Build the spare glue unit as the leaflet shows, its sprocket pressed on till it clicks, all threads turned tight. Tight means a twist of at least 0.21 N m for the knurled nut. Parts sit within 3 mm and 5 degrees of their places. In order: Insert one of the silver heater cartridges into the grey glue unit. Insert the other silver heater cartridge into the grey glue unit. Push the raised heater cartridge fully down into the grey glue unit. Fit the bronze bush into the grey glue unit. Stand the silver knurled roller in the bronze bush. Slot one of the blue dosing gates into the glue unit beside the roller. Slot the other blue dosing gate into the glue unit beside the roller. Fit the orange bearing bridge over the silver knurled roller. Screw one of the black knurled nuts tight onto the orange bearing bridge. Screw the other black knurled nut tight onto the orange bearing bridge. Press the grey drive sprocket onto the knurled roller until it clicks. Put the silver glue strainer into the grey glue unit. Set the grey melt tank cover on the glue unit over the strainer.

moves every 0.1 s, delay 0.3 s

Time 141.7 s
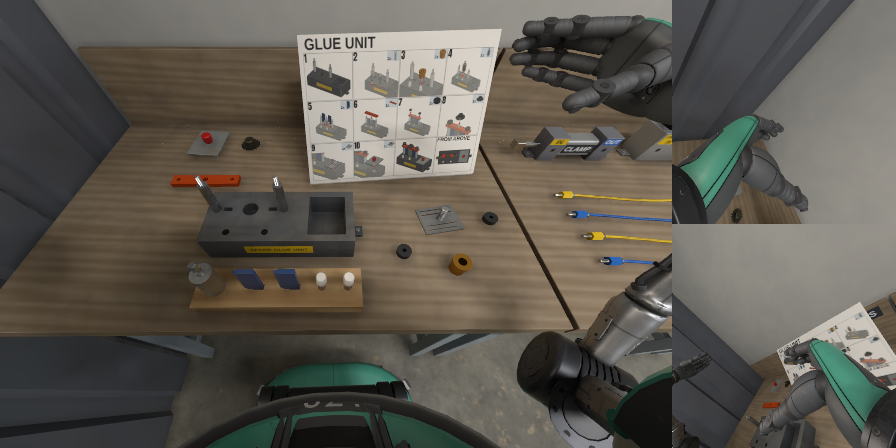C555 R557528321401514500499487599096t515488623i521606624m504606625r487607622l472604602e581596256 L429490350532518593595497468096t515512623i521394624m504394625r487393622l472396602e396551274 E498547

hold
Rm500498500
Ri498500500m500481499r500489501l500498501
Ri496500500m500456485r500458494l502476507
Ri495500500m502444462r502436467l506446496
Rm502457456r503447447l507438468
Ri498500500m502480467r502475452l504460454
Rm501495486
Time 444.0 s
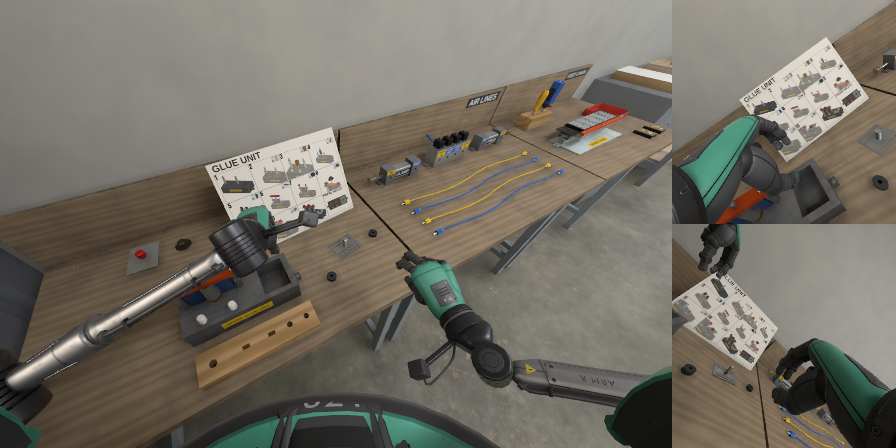C547 R540618323485571569466431564019t515530624i524564625m506564625r490540566l478539559e623559251 L466607337506597525539521410042t515482625i524425626m506425625r490460566l479461560e399584255 E498547

B509442469
B509445471
B508450472
B507455475
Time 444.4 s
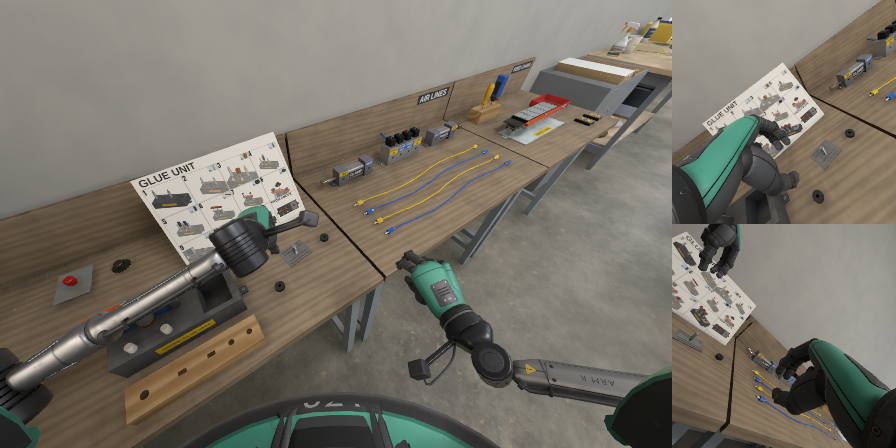C548 R540618323485571569466431564019t515530624i524564625m506564625r490540566l478539559e622559250 L466607337505597525539521410042t515482625i524425626m506425625r490460566l479461560e398584254 E498547

B507461479
B506468483
B504476487
B502485491
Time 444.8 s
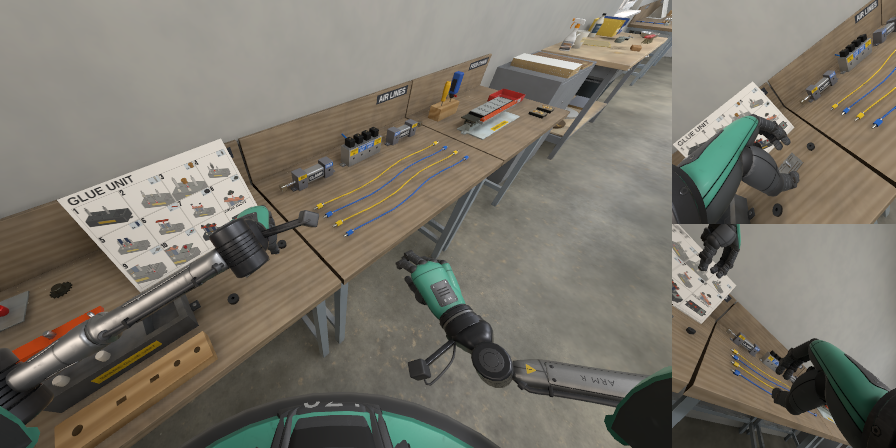C548 R539618323485571569466431564019t515530624i524564625m506564625r490540566l478539559e623559250 L465607337505597525539521410042t515482625i524425626m506425625r490460566l479461560e399585255 E498547

B501493496
hold
hold
hold
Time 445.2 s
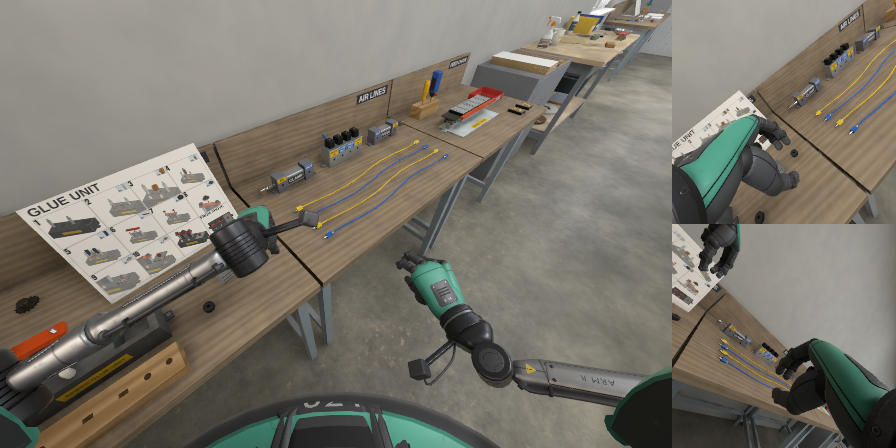C548 R539618323485571569466431564019t515530624i524564625m506564625r490540566l478539559e624559250 L465607337505597525539521410042t515482625i524425626m506425625r490460566l479461560e401585256 E498547

hold
hold
hold
hold
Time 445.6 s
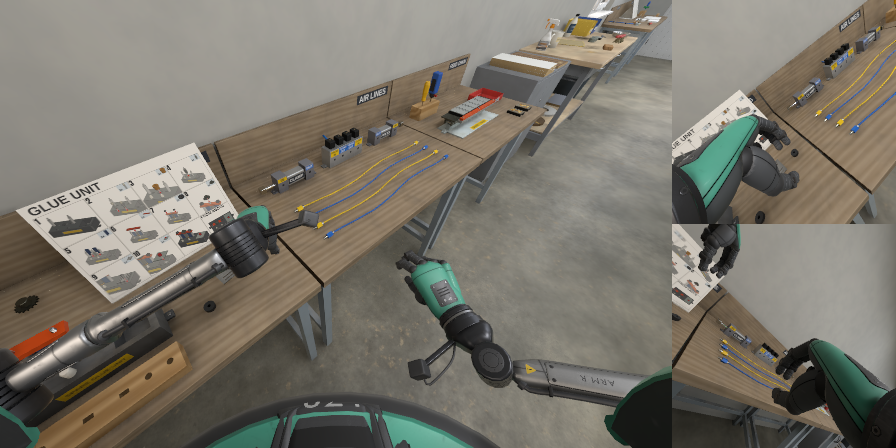C547 R540618323485571569466431564019t515530624i524564625m506564625r490540566l478539559e626559250 L466607337506597525539521410042t515482625i524425626m506425625r490460566l479461560e403585257 E498547

hold
hold
L493506498499496499500t500501500i500499500m500499500
L484513495498492499500t500502500i500498500m500498500
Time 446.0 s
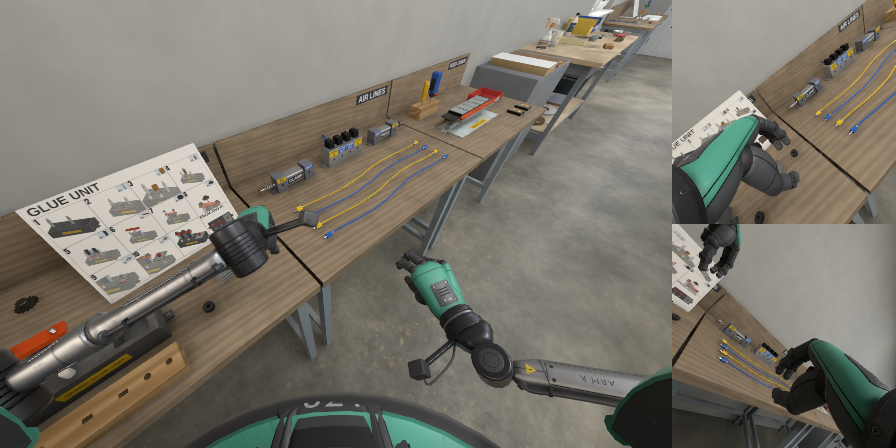C547 R540618323485571569466431564019t515530624i524564625m506564625r490540566l478539559e626559250 L466607337505597525539521410042t515482625i524425626m506425625r490460566l479461560e402585257 E498547

L475521492498488498500
L469527490497485498500t500501500
L465530489496483498500
L463531489496482498500
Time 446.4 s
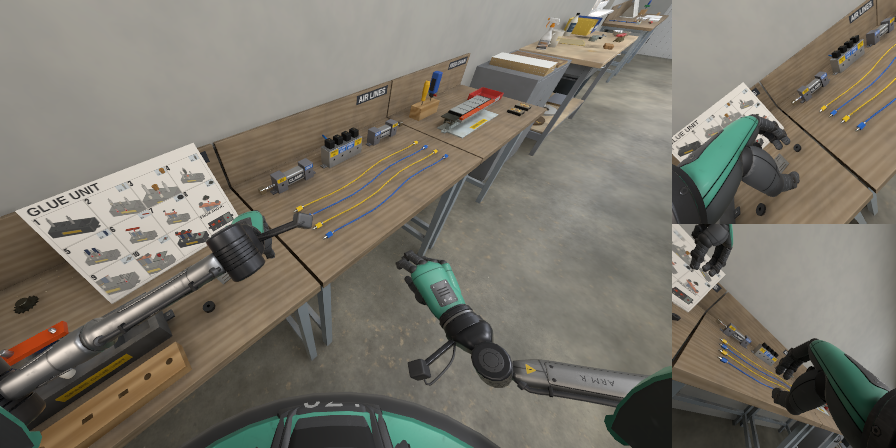C548 R540618323485571569466431564019t515530624i524564625m506564625r490540566l478539559e626559250 L461611335505597524546519413044t515483625i524424626m506424625r490460566l479461560e401585254 E498547

L464531490495482498500e492497486
L464531490495482499500
L464530490495482499500
L464531489494482499500
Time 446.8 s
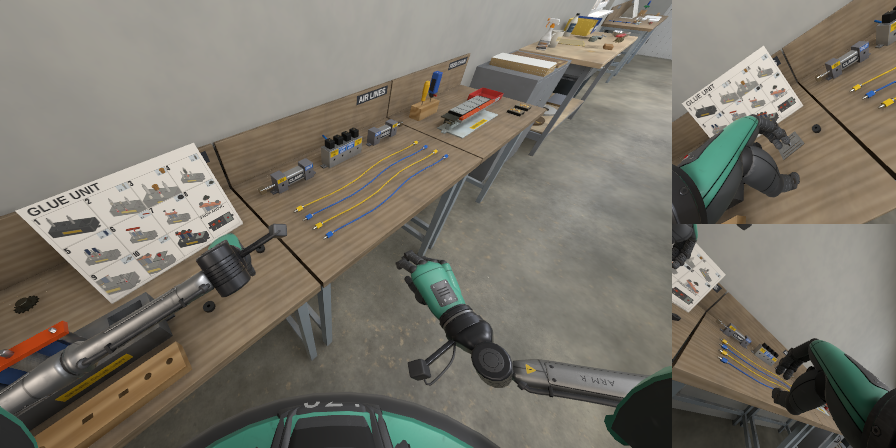C547 R540618323485571569466431564019t515530624i524564625m506564625r490540566l478539559e626559250 L446625330503598519568512427045t515483625i524423626m506423625r490460566l479461560e398585246 E498547

L464530489493482499500
L465529490493483500500
L468527491494484500500
L471524492494486500500e501502500
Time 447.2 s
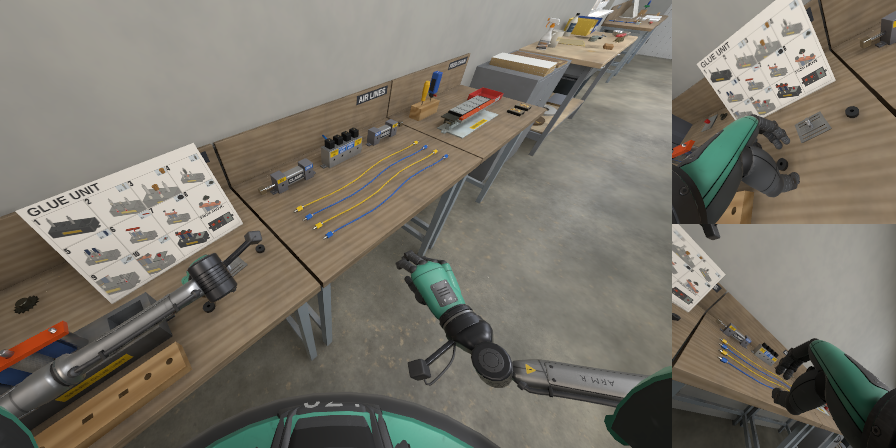C547 R540618323485571569466431564019t515530624i524564625m506564625r490540566l478539559e626559250 L428640324501600510587504451045t515483625i524423626m506423625r490460566l479461560e396585240 E498547

L478519494495489500500e501501501
L485513496497492500500
L493506498
hold
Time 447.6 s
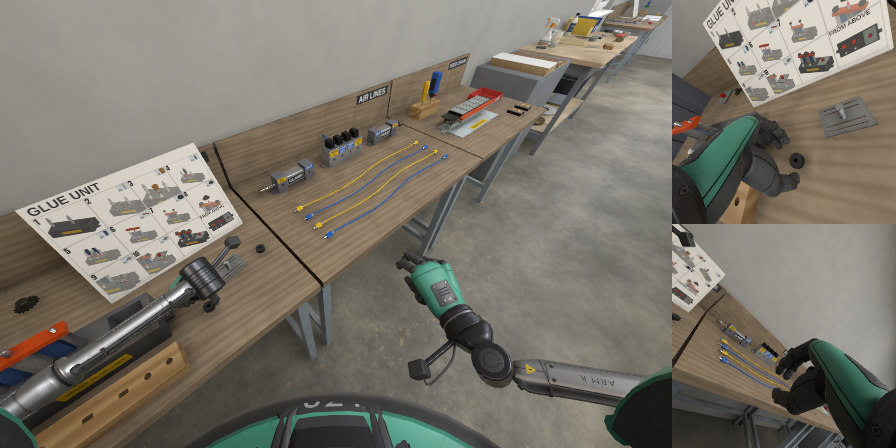C547 R540618323485571569466431564019t515530624i524564625m506564625r490540566l478539559e626559250 L416650320501600501595500470045t515483625i524423626m506423625r490460566l479461560e397586239 E498547

L500499500500500501500
L500499500
hold
hold
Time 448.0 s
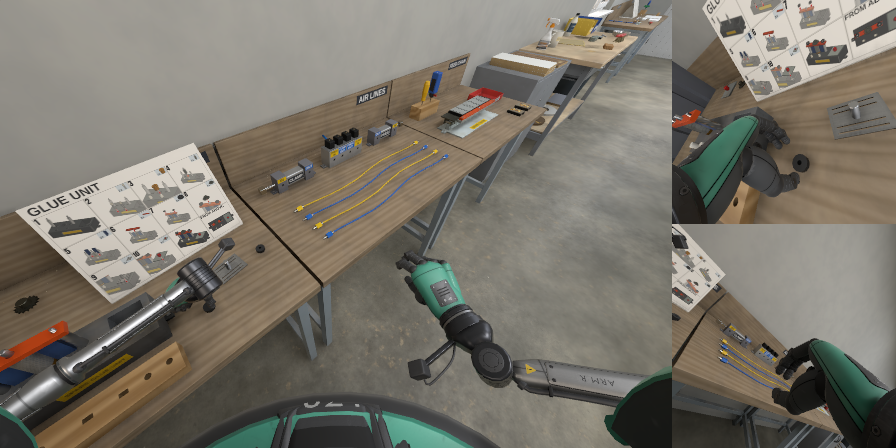C547 R540618323485571569466431564019t515530624i524564625m506564625r490540566l478539559e626559250 L414652320500600500596500473045t515483625i524423626m506423625r490460566l479461560e397586239 E498547

hold
L501506501
L503512502500500499500
L503515502
L502514502
L501512501
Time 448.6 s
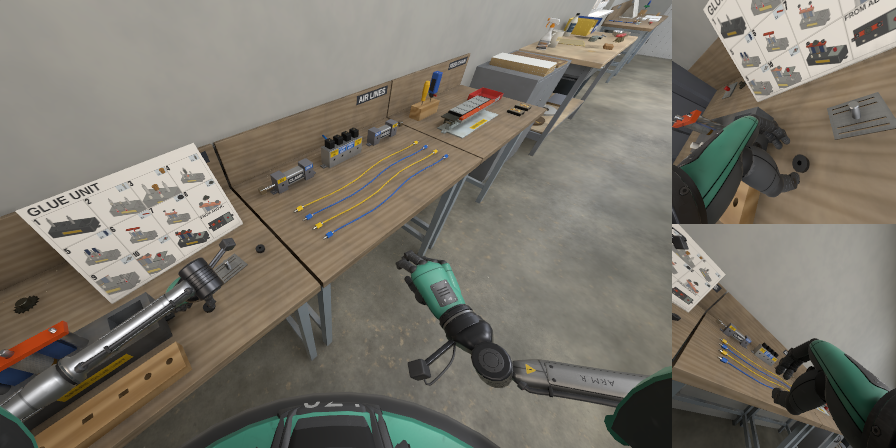C547 R540618323485571569466431564019t515530624i524564625m506564625r490540566l478539559e626559250 L414653320500600500596500473045t515483625i524423626m506423625r490460566l479461560e398586239 E498547

L500510500
L500506500
hold
hold
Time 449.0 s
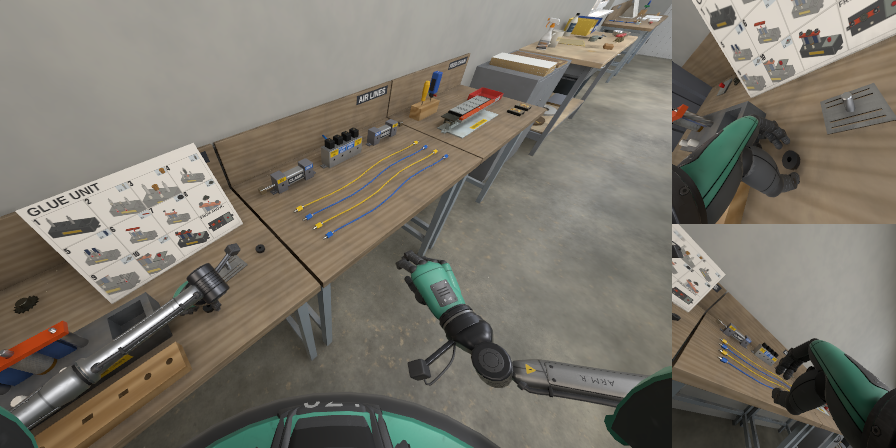C547 R540618323485571569466431564019t515530624i524564625m506564625r490540566l478539559e626559250 L415660320501600500596499473045t515483625i524423626m506423625r490460566l479461560e401589240 E498547

Lt500496500i500504500m500503500
Lt500494500i500506500m500505500
Li500506500
Lt500495500i500507500m500505500
Lt500495500i500507500m500505500
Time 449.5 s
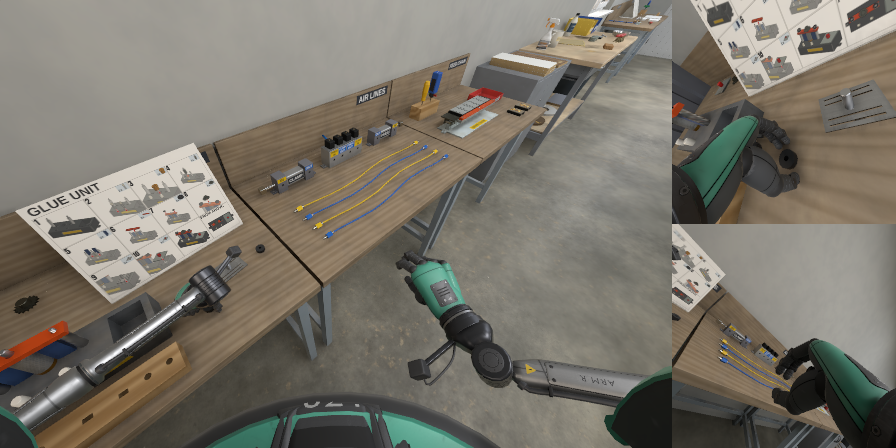C547 R540618323485571569466431564019t515530624i524564625m506564625r490540566l478539559e626559250 L415661320501600500596499473042t515482625i524425626m506424625r490460566l479461560e401589240 E498547

Lt500495500i500507500m500505500
Lt500495500i500507500m500505500
Lt500495499m500505500
Lt500500499i500501499m500505500
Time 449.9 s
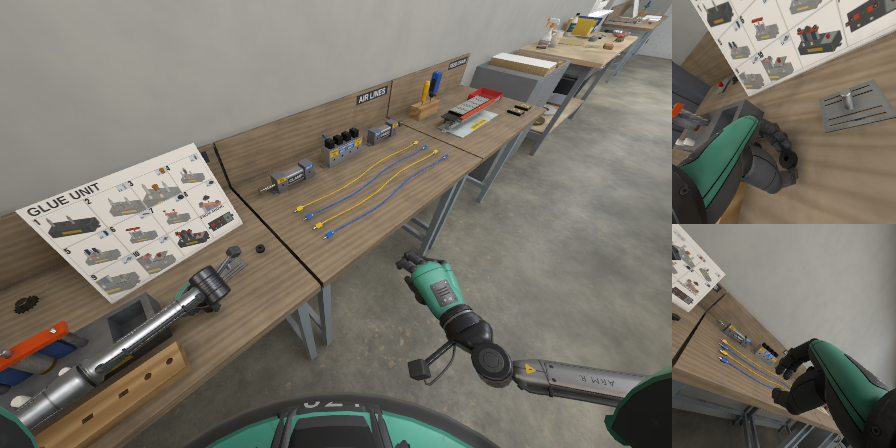C547 R540618323485571569466431564019t515530624i524564625m506564625r490540566l478539559e626559250 L415661320501600500596499473030t515476625i524432626m506430625r490460566l479461560e401589240 E498547

Lm500502500
Lt501492498i499506498m500501499r500500499l500500499
Lt501486497i499508498m500502498r500500497l501500497
hold
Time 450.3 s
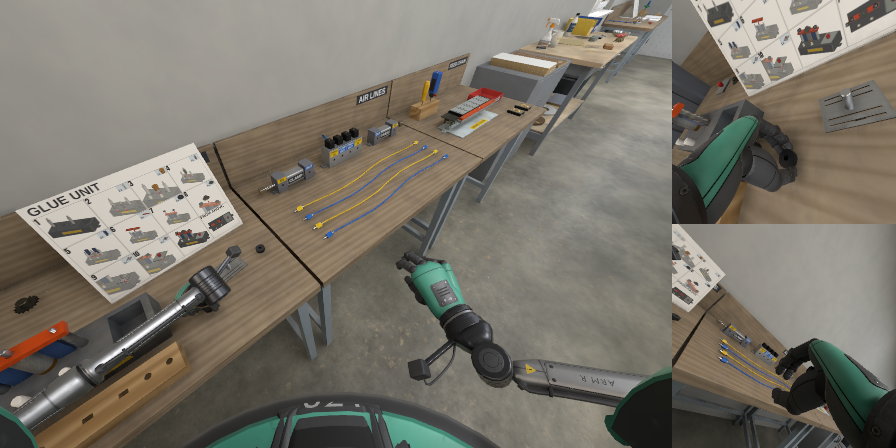C547 R540618323485571569466431564019t515530624i524564625m506564625r490540566l478539559e626559250 L415661320501600500596499473024t515474625i524436626m506435626r490460566l479461560e401589240 E498547

Lm500504499r500500497l501499497
Li499508499m500505499r500500497l501499497
Li498508498
Lm500505498r500500497l500500498
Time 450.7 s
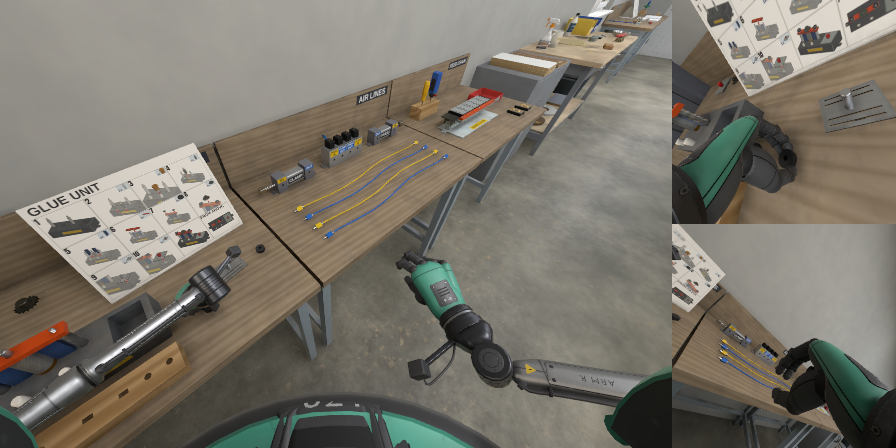C547 R540618323485571569466431564019t515530624i524564625m506564625r490540566l478539559e626559250 L415661320501600500596499473022t514473624i524437626m506435625r490460563l479461557e401589240 E498547

Lt502488498r500500497l500500498 E502500
Ll500500498 E519496
Lt502487497r500499497l500499498 E548490
E581483
